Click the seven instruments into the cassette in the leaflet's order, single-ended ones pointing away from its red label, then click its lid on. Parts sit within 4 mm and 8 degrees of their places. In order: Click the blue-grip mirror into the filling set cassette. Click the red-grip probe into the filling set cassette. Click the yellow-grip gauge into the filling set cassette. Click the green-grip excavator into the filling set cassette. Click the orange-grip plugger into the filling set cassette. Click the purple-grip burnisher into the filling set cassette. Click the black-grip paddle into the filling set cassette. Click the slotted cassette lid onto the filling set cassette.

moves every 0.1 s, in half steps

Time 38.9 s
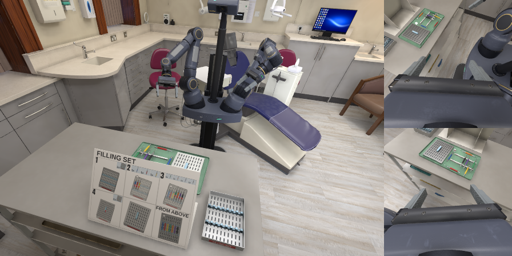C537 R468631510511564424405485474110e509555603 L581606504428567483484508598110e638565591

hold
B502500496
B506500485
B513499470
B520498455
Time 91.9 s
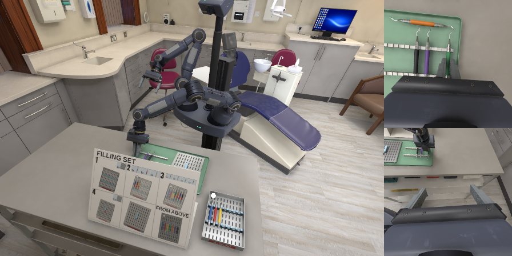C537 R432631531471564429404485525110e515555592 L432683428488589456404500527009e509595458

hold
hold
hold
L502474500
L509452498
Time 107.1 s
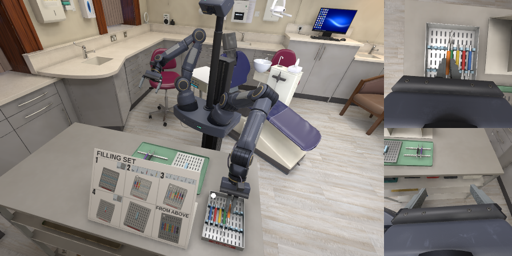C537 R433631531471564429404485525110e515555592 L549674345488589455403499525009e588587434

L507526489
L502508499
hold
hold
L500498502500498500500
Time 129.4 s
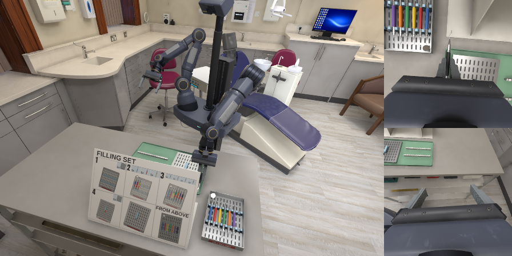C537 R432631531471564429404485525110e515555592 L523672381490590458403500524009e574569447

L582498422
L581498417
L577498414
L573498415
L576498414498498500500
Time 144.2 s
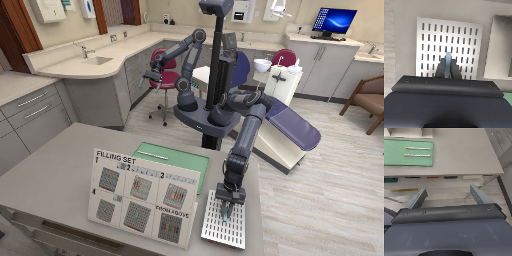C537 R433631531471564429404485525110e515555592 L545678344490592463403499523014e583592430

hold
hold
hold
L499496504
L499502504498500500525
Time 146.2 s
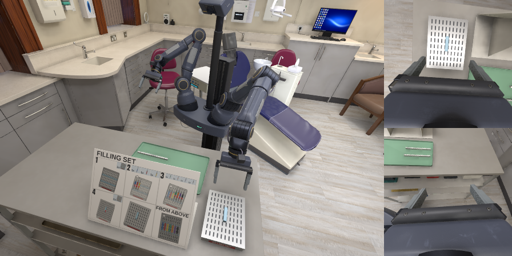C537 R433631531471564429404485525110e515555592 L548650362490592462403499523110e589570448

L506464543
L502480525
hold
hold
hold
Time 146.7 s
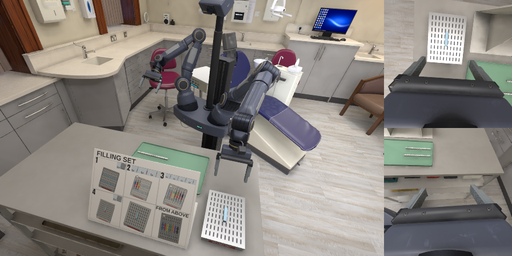C537 R433631531471564429404485525110e515555592 L548646367490592462403499523110e590566454

hold
hold
hold
hold
hold
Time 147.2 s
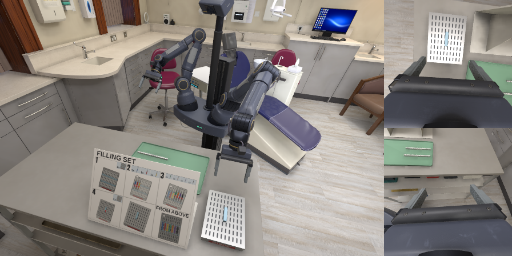C537 R433631531471564429404485525110e515555592 L548646366490592462403499523110e590566453

hold
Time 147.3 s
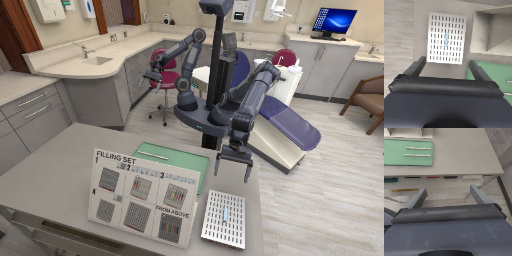C537 R433631531471564429404485525110e515555592 L548646366490592462403499523110e590566453

L501498502
done
